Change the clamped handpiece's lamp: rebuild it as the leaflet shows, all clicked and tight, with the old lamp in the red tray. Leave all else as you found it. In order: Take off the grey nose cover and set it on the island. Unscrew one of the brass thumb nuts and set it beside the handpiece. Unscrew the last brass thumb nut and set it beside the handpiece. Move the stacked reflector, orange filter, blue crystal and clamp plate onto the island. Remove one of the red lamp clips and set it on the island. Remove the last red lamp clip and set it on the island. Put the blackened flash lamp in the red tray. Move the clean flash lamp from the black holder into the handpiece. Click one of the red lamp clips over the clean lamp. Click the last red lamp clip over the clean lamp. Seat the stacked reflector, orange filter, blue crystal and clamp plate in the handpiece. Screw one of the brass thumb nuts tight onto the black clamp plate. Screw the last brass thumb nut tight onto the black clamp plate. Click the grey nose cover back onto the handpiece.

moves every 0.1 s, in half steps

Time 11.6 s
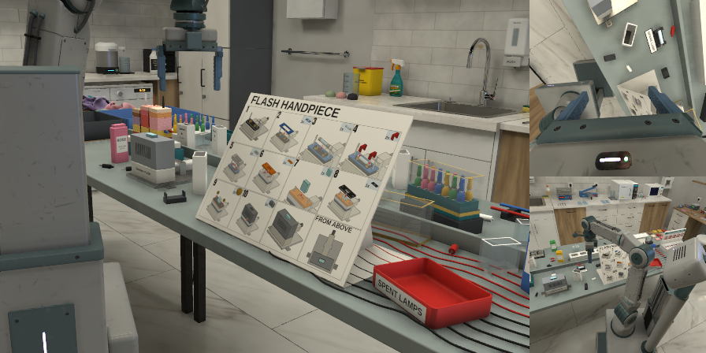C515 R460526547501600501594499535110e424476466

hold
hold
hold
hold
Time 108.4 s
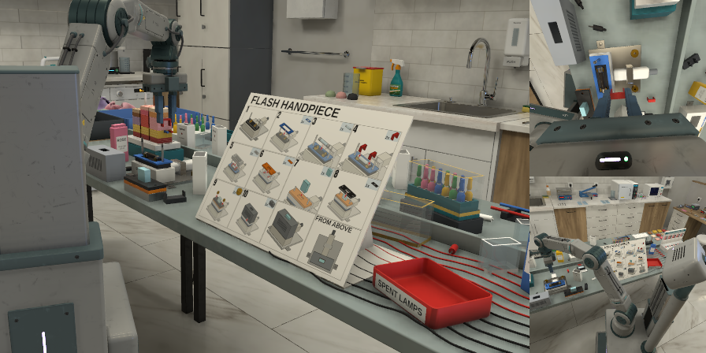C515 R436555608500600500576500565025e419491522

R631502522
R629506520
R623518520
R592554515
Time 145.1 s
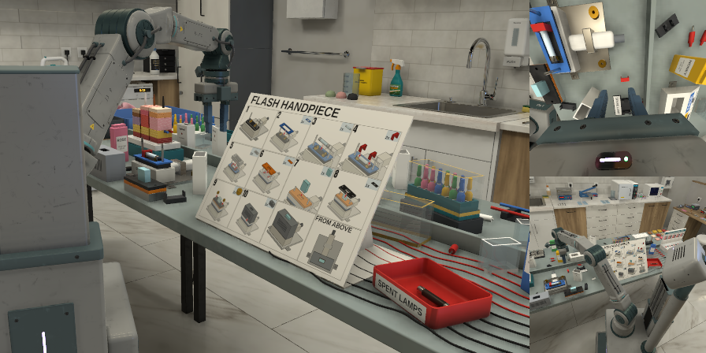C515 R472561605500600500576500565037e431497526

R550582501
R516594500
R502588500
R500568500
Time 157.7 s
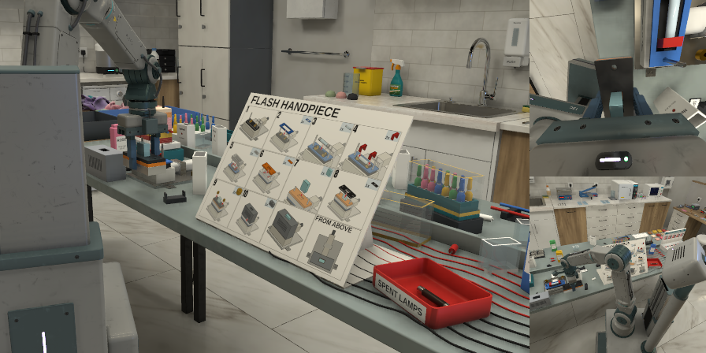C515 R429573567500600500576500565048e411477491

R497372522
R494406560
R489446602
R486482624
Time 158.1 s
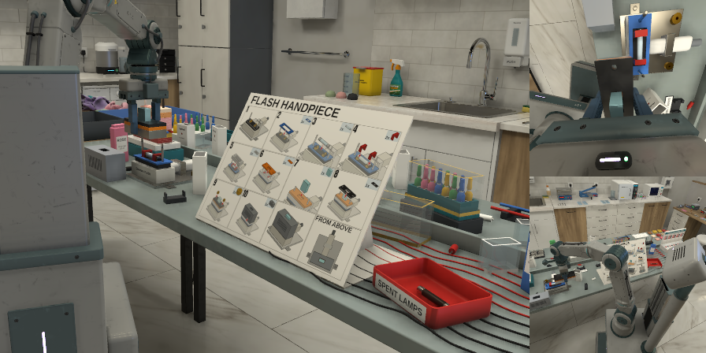C515 R427556582500600499576500565048e411478494

R486496622
R489508602
R492518582
R496528552
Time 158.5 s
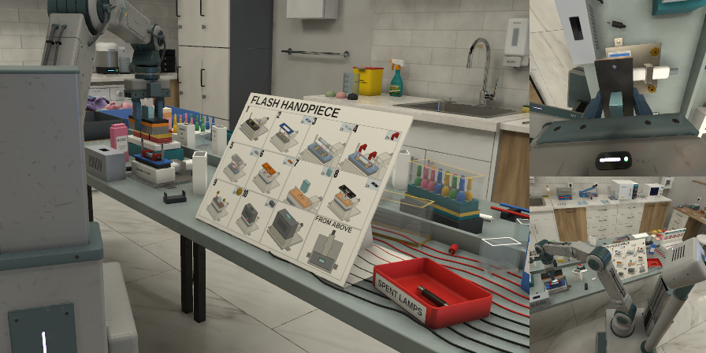C515 R425559601500600499576500565048e412486514

R497532528
R498522508
hold
hold
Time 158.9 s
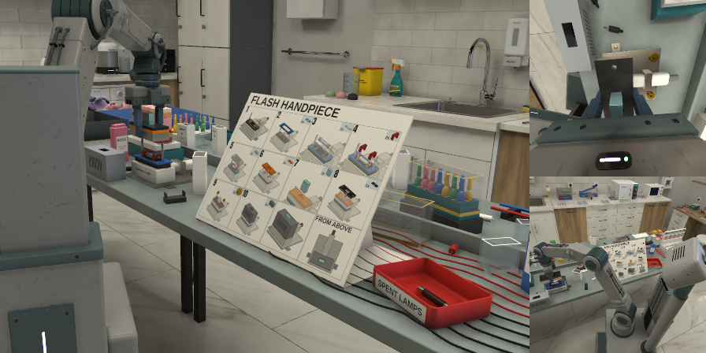C515 R425563603500600500576500565048e413488517

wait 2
R502498498
R506498494
R508500492
R508500490
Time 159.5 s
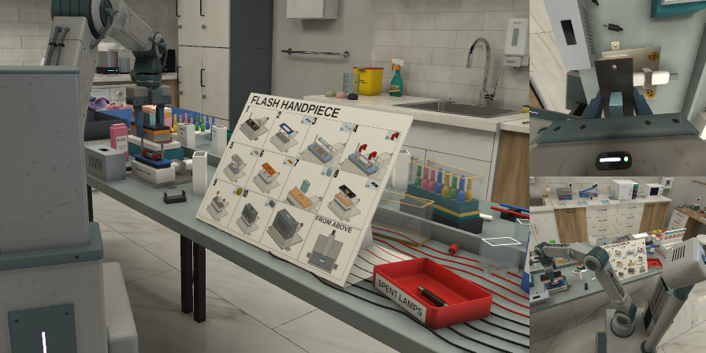C515 R426563602500600500576500565048e413488517

R508500490
R508500490
R506502494
R502506498
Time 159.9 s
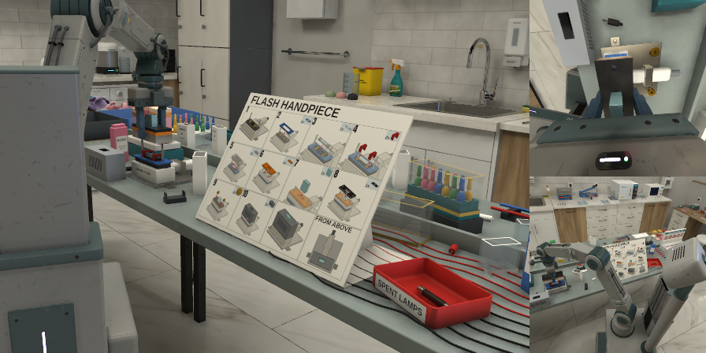C515 R427564601500600500576500565048e413487515

R500508500
R500510500
R500510498
R500510498
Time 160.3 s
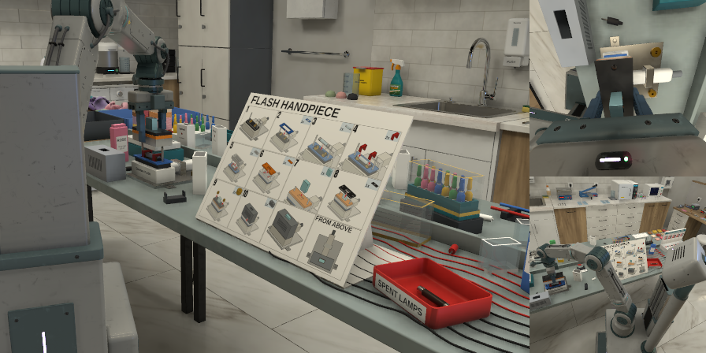C515 R427566601500600500576500565048e413487516

R500508500
R500508500
R500510500
R500510500
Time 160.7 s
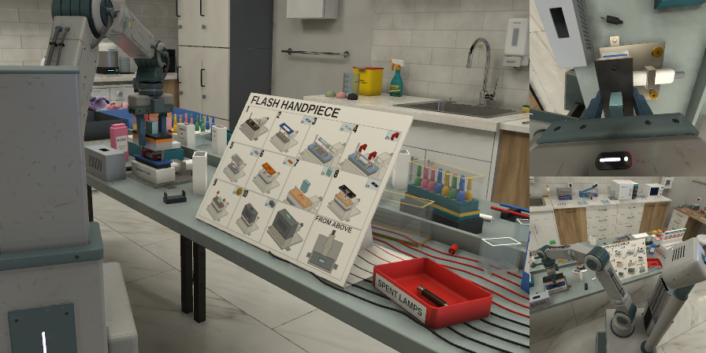C515 R427568601500600500576500565048e413487516

R500510500
R500510500
R500510498
R500508500
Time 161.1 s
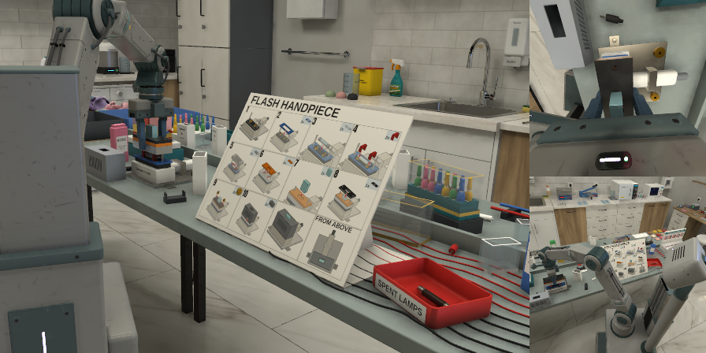C515 R427571601500600500576500565048e413488517

R500508500
R500508500
R500510498
R500510498
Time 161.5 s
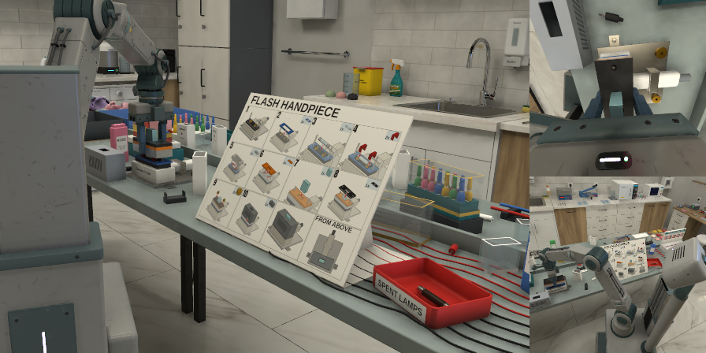C515 R427574601500600500576500565048e414488518

R500510500
R500508500
R500508500
R500508500
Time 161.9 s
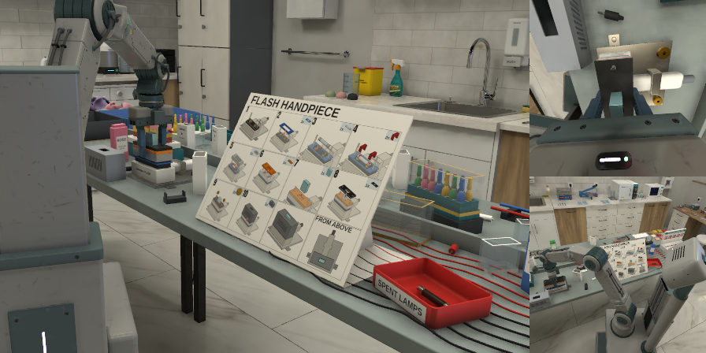C515 R427576601500600500576500565048e414489518

R500510500
R500508500
R500498500
hold
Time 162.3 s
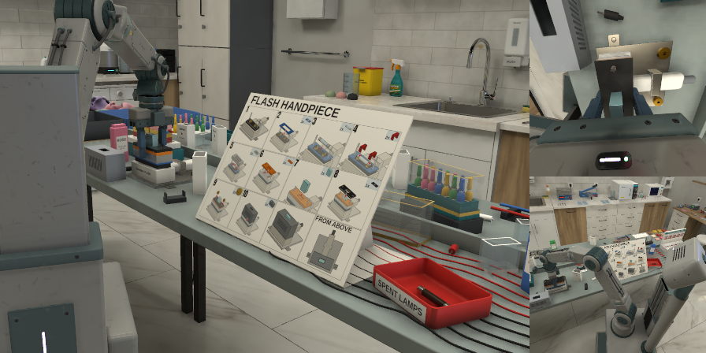C515 R427577601500600500576500565048e414489519

hold
hold
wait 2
R500500500500500500514
hold
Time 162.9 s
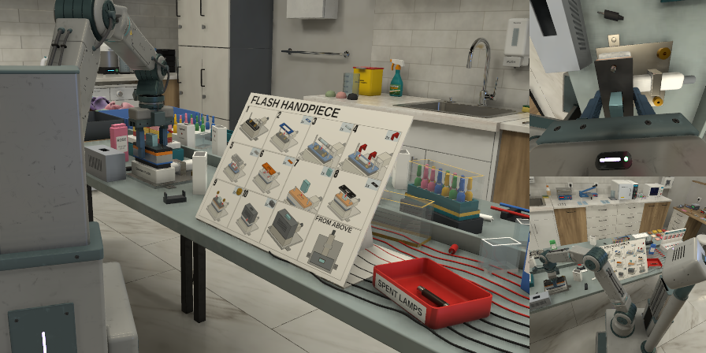C515 R427577601500600500576500565062e414489518

R500500498
hold
hold
R500480500
R500452500
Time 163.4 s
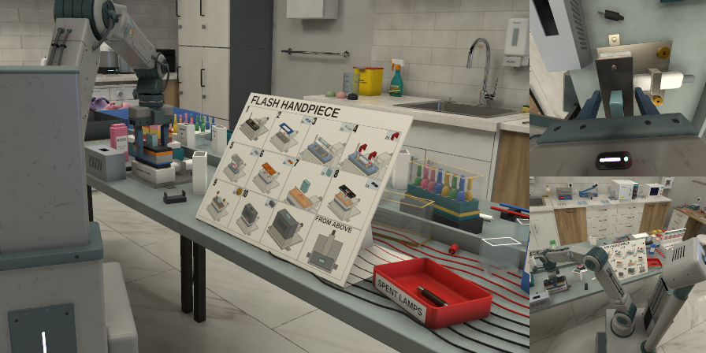C515 R427576601500600500576500565062e414488518

R502416504
R504390512
R515402546
R529434587500500500472
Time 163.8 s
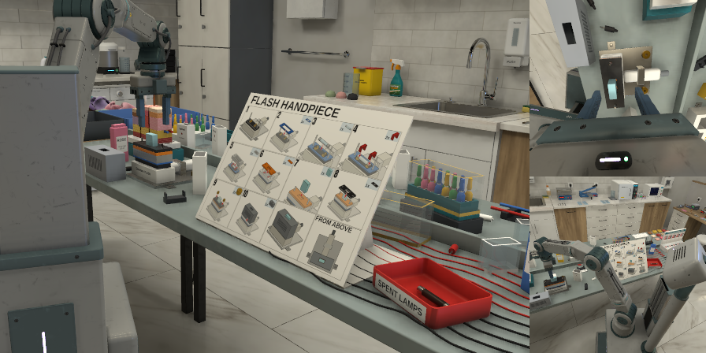C515 R429555606500600500576500566062e414488517

R540484617
R544522621
R533564589
R518602551
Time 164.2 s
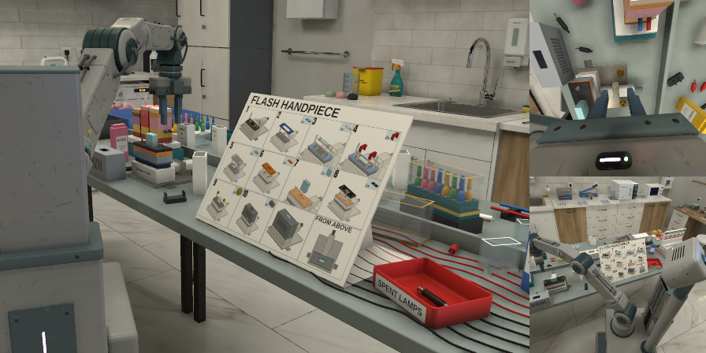C515 R436561627500600500576500566034e419506539

R505612518
R500602504
R500580500
R500560500
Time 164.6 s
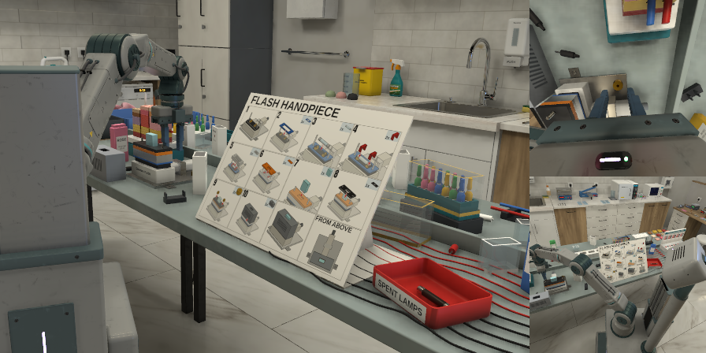C515 R437580628500600500576500566034e419509542

R500534500
R500514500
R500502500
hold
hold
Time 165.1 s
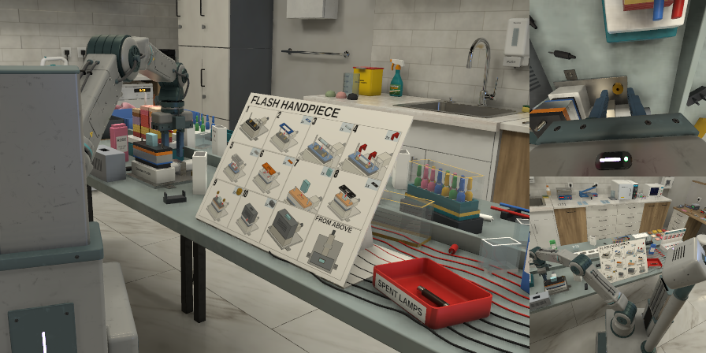C515 R437583628500600500576500566034e420510542

R500516500
R502530500
R502536500
R500528498
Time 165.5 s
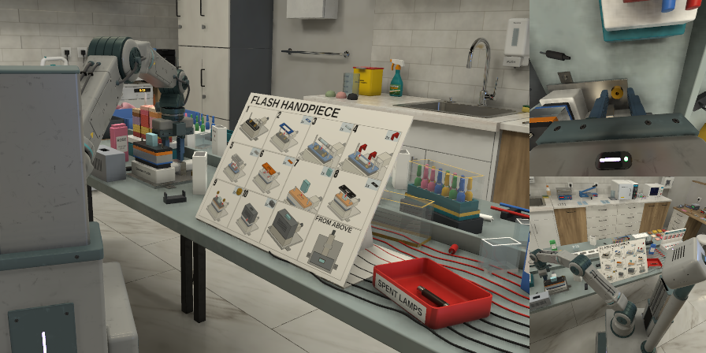C515 R437588628500600500576500566034e420511543

R498516498
hold
hold
R500500500498502500478
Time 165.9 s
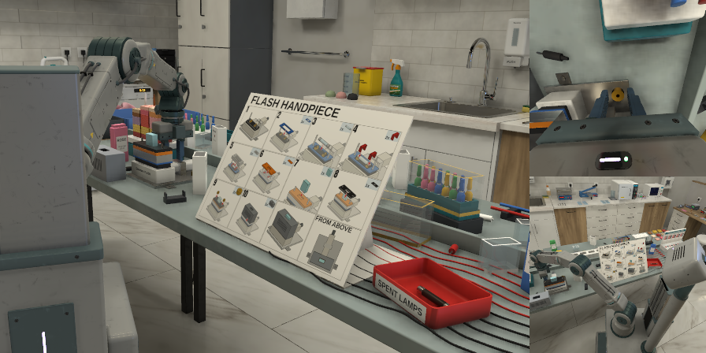C515 R437590627500600500576500566031e420511543

hold
R500500500500500500500
hold
hold
hold
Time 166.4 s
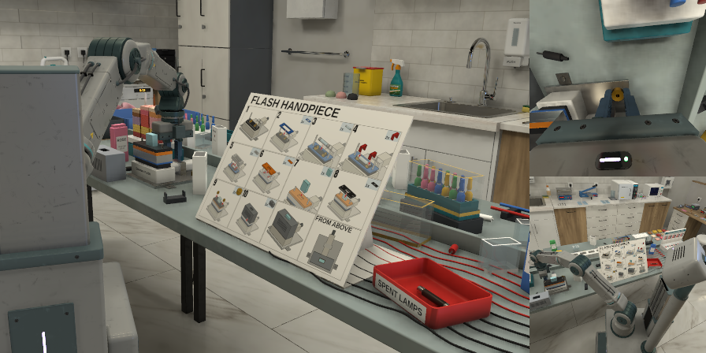C515 R437590627500600500576500565020e420511543

R502476500
R502448500
R500412500
R500394500
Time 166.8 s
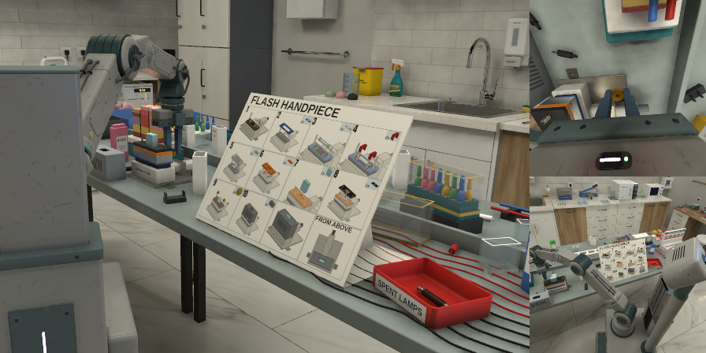C515 R437578628500600500576500565020e420510542

R500380500500498500500
R498382496500488502500
R486398484500452502500
R471422469500416500500
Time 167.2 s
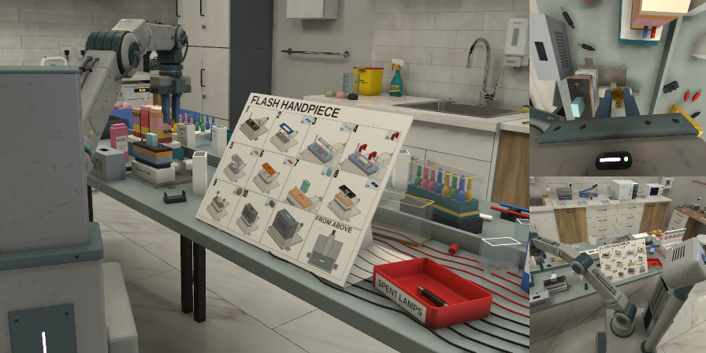C515 R435556626499600500560500580020e420508540

R455454451500394500500
R444480440500390500500
R444498438500388500500
R448506444500390500500
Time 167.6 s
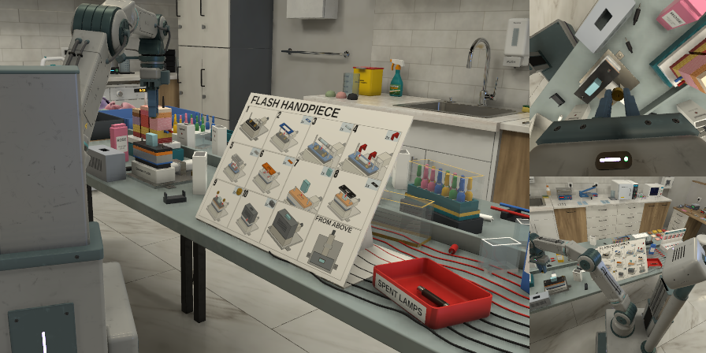C515 R424552614500600500488500599020e418496528

R459520455500390500500
R469534467500390500500
R481540479500388500500
R490538488500388502500
